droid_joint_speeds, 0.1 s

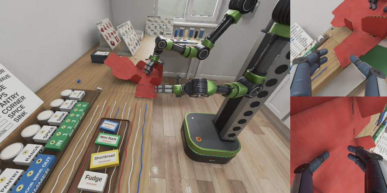R joints -15 26 83 -5 -98 -50, 677 -10 39, 43 55 -72, 20 71 67, 45, tips 0 -32 145, 12 30 146, -12 30 146. L joints 20 -5 110 47 -85 0, 589 245 56, 94 -21 -28, -35 -68 -64, 55, tips 0 36 145, 12 -35 147, -12 -35 147. Torso joints 550. Base. Camera 637 887 506, 4 -79 -62, -100 -8 4

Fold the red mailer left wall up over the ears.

[0.00, 0.00, 0.00, 0.00, 0.00, 0.00, 0.44, 0.000, 0.000, 0.000, 0.000, 0.000, 0.000, 0.000, 0.000, 0.000, -0.03, -0.35, 0.15, 0.18, 0.69, 0.94, 0.57, 0.000, 0.000, 0.000, 0.000, 0.000, 0.000, 0.000, 0.000, 0.000, 0.000, 0.000, 0.000, 0.00]
